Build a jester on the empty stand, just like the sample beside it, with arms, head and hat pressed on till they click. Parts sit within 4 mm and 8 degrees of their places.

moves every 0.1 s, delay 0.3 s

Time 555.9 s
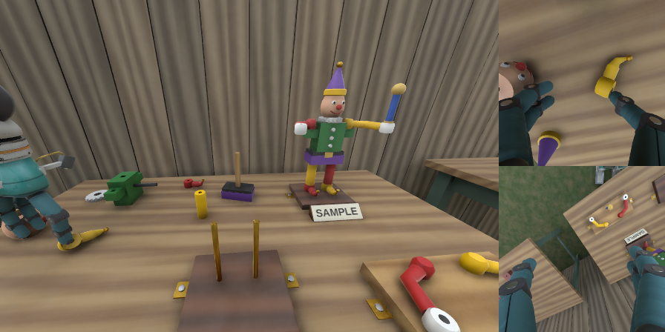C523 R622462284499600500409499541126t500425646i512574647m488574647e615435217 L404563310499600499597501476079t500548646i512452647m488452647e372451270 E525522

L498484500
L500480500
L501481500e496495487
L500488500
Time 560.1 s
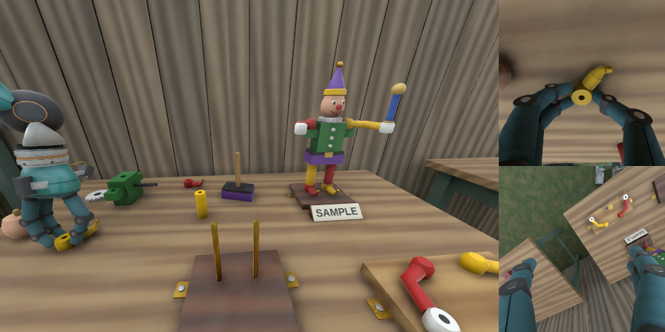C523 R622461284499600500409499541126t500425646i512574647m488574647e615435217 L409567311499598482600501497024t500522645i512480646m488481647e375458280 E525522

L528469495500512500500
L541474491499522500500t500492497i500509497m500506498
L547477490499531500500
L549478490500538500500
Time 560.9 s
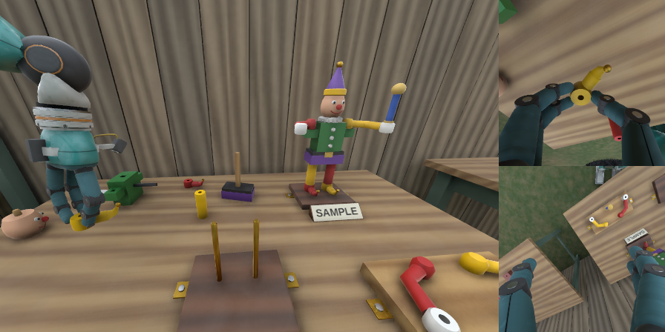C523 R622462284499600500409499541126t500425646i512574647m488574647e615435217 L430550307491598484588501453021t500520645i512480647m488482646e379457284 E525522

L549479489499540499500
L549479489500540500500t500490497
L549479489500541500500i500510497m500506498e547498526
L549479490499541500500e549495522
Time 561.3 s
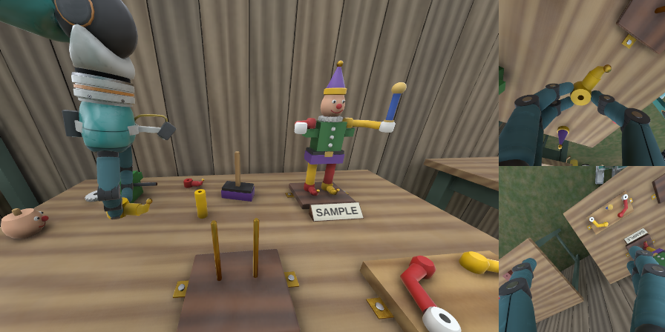C523 R622461284499600500409499541126t500425646i512574647m488574647e615435217 L452540304484598492546500411021t500520645i512481647m488482646e391459298 E525522

L548479490499540500500t500489496m500507498e549494518
L548481489499540500500e548495516
L548479490500540499500e548493511
L547484489500537499500e546495507
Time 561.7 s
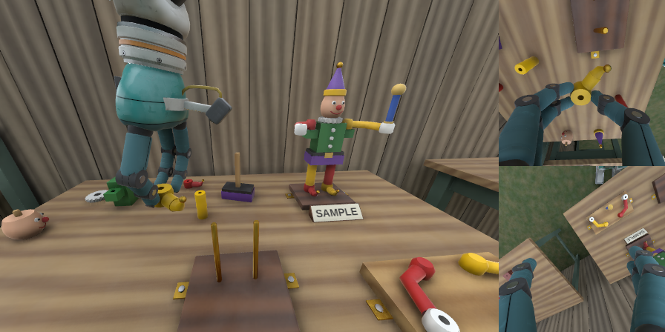C523 R622461284500600500409499541126t500425646i512574647m488574647e615435217 L473532300482598502486500401021t500520645i512481647m488482646e411460309 E525522

L542499490500529499500
L534513492500520500500
L519524496500510500500
L508522499500504499500
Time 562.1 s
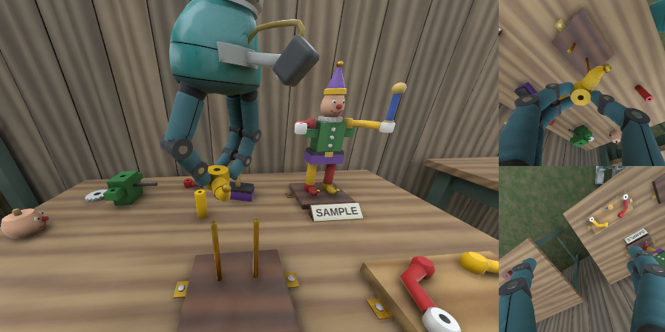C523 R622461284499600500409499541126t500425646i512574647m488574647e615435217 L494523296486598511434499425021t500520645i512481647m488482646e432457315 E525522

L501513500
hold
hold
hold
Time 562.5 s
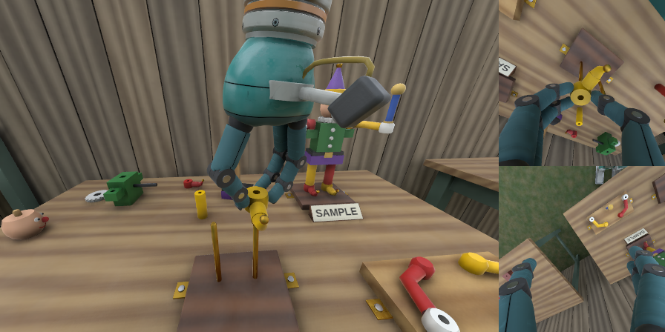C523 R622462284499600500409499541126t500425646i512574647m488574647e615435217 L503531294488598513420499440021t500520645i512481647m488482646e443462316 E525522

L500504501498500498500
L499508502496500496500
L499508501497500496500
L499506500
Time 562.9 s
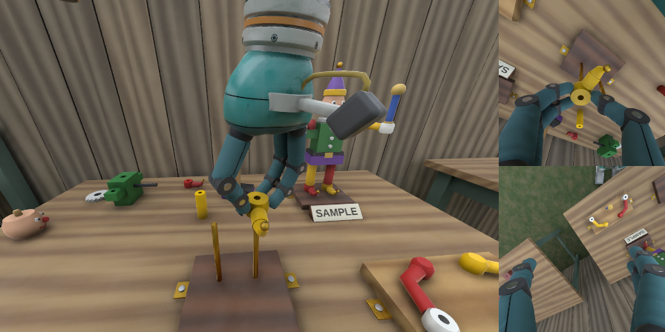C523 R622462284499600500409499541126t500425646i512574647m488574647e615435217 L503532294489599513420499440021t500520645i512481647m488482646e442463316 E525522

L501506500
L501507500i500511496
L500513500
L499519500
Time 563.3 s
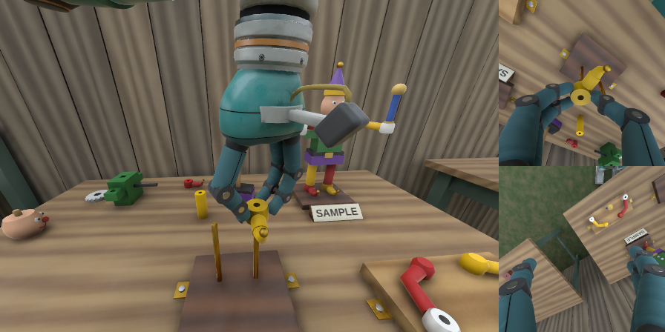C523 R622462284499600500409499541126t500425646i512574647m488574647e615435217 L503535294494599510420501440021t500520645i512481647m488482646e439466316 E525522

L500524500
L500526500
L500528500
L500528500
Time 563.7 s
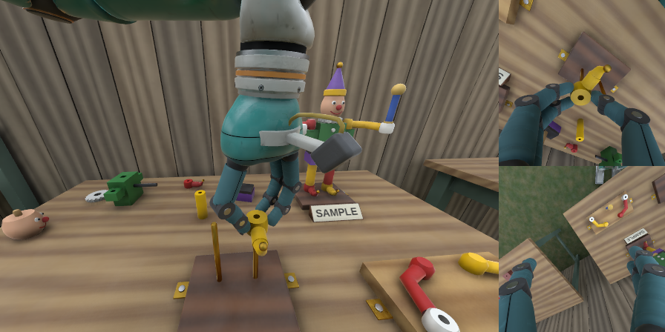C523 R622462284499600500409499541126t500425646i512574647m488574647e615435217 L503541294494599510420501440021t500520645i512481646m488482646e439469317 E525522

L500527500
L500526500e504513500
L500523500
L500518500
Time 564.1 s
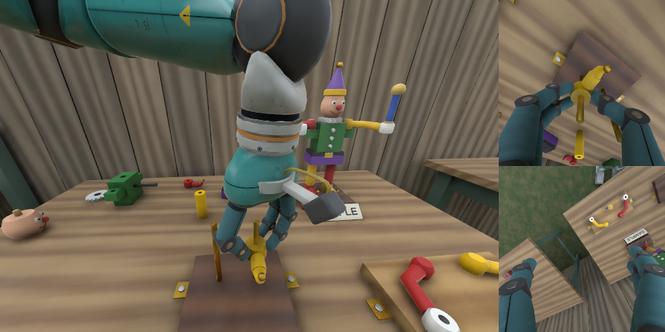C523 R622462284499600500409499541126t500425646i512574647m488574647e615435217 L503553294493599510420501440021t500520645i512481646m488482646e440477317 E525522

L500510500
hold
hold
hold
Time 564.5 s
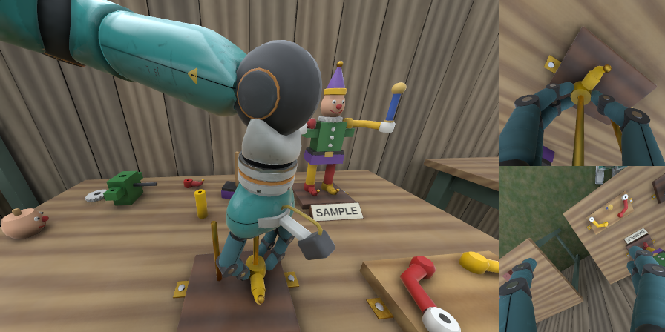C523 R622461284499600500409499541126t500425646i512574647m488574647e615435217 L503562294493599510420501440021t500520645i512481646m488482646e442482316 E525522

Lt500495498i500506498m500503499
Lt500500501i500501500m500501500
Lt500501500i500498500m500498500
Lt500502500i500497500m500497500
Lt500503499i500496500m500496500
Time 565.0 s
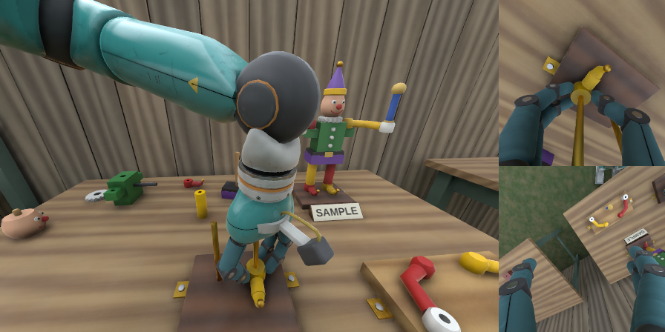C523 R622461284499600500409499541126t500425646i512574647m488574647e615435217 L503563294494599510420501440022t500520645i512481646m488482646e442482316 E525522

Lt500506500i500494500m500494500
Li500496500
Lm500496500
Li500499500
hold
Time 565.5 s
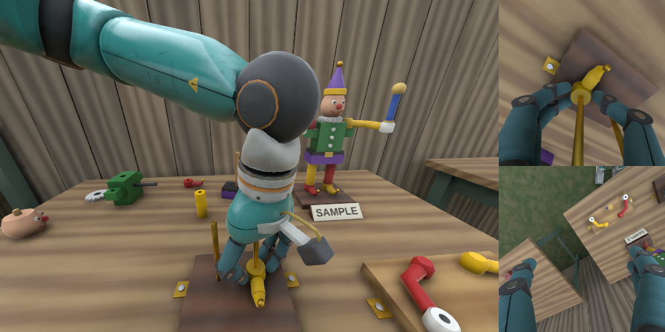C523 R622461284499600500409499541126t500425646i512574647m488574647e615435217 L503563294494599510420501440030t500524645i512476647m488478646e442482316 E525522

L501492499
L502477498500499500500
L502462497500495500500
L501453497500488501500
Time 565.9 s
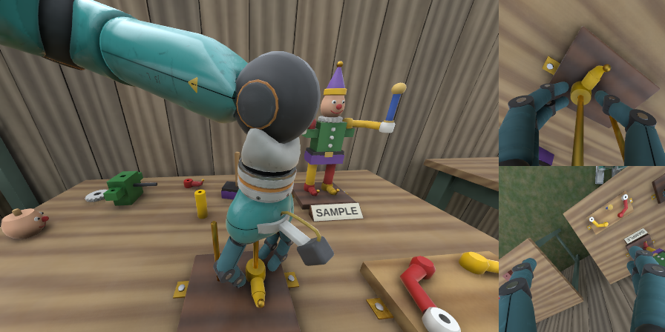C523 R622461284499600500409499541126t500425646i512574647m488574647e615435217 L503563294494599510420501440036t500527646i512474647m488474646e442482316 E525522

L498451502500478501500
L494454511501468501500
L487462521501461501500
L480474530500459501500e472482497
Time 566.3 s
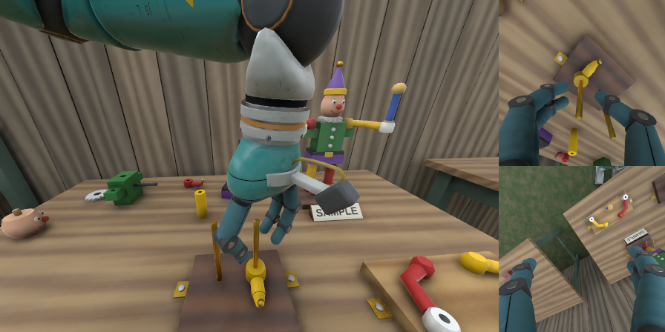C523 R622461284499600500409499541126t500425646i512574647m488574647e615435217 L504546293492599509428501430036t500527646i512474647m488474646e442474317 E525522

L476486537500458500500e468488495
L474495540500458500500e469494495
L473501540500459501500e472498495
L473502540500459501500
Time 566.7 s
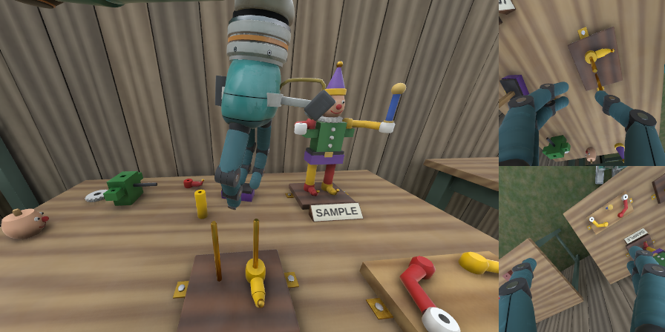C523 R622461284499600500409499541126t500425646i512574647m488574647e615435217 L497532303487599504478501402036t500527646i512474647m488474646e434465316 E525522

L474500540500459501500
L474502540500458501500
R500501500 L473502540500458501500
L473501540500459500500
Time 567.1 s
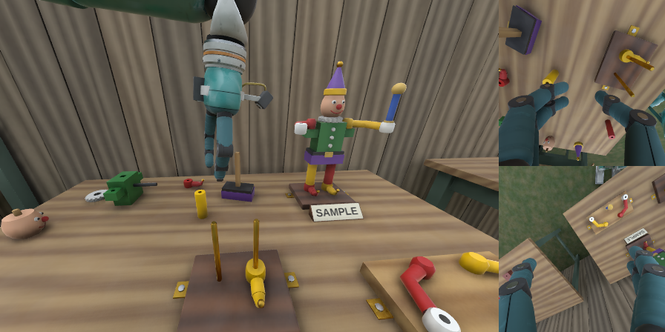C523 R622461284499600500409499541126t500425646i512574647m488574647e615435217 L485531320486599496539501408036t500527646i512474647m488474646e421463314 E525522

L473502540500459500500
L474501540500459500500
L473501540500459500500e494499497
L473501540500459500500
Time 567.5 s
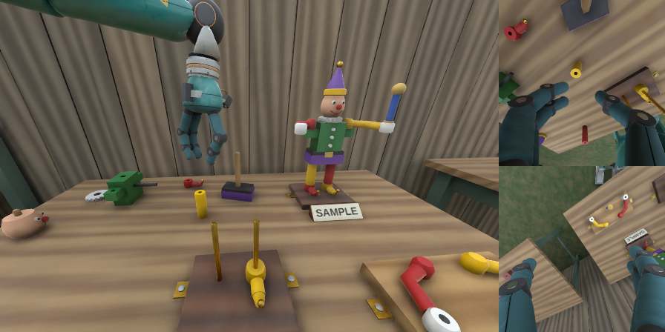C523 R622462284499600500409499541126t500425646i512574647m488574647e615435217 L474532337491599487586501449036t500527646i512474647m488474646e413464311 E525522

L473502539500459500500
L473506538500459500500
L475511538500459500500
L477520535500460500500
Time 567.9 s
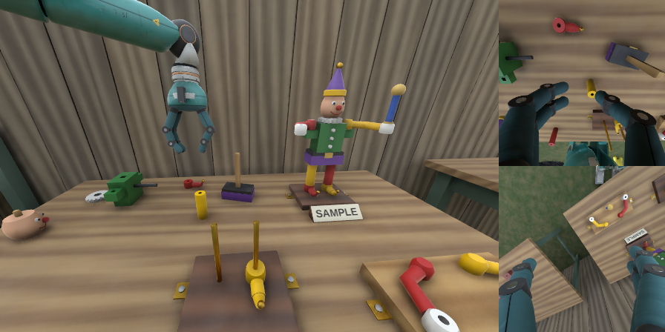C523 R622462284499600500409499541126t500425646i512574647m488574647e615435217 L462533354500599484600501508036t500527646i512474647m488474646e411465310 E525522

L480532528500464500500
L486541520501472499500
L492542512501482500500
L496536505501491500500
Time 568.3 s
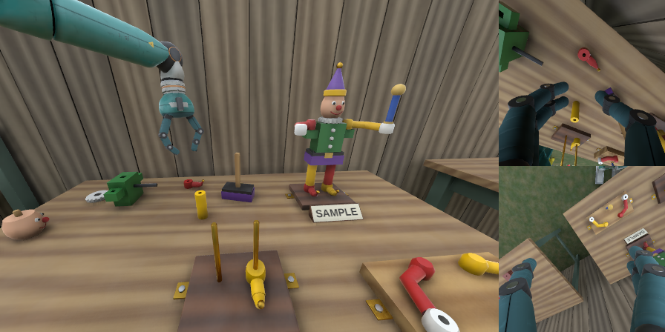C523 R622462284499600500409499541126t500425646i512574647m488574647e615435217 L452540369509599486577502564036t500527646i512474647m488474646e412469311 E525522

L499525501
L500511499
L501502500
hold
